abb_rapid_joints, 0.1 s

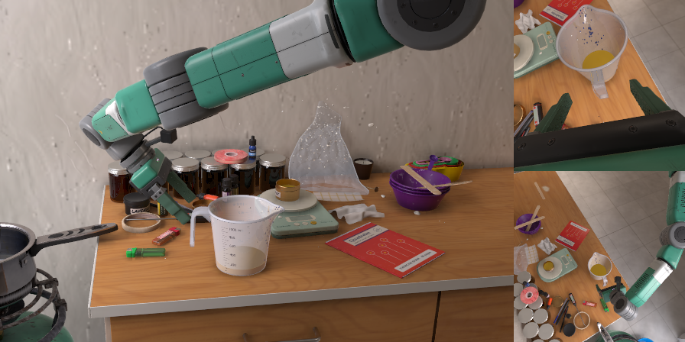R joints -65 66 96 43 67 91 124, 439 266 127, -11 -66 -75, -99 16 0, 95. Torso joints 158. Base. Camera -719 329 630, 92 -16 -35, -17 -99 2
MoveAbsJ [-64.6,66.2,95.7,42.5,66.7,91.4,124.4], vmax, fine, tool0;
g_MoveTo 94.9;
Set_torso [158.4];
Set_base [0.0,0.0,0.0];

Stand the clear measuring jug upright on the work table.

MoveAbsJ [-67.1,69.5,94.7,47.1,65.7,93.8,121.0], vmax, fine, tool0;
g_MoveTo 101.9;
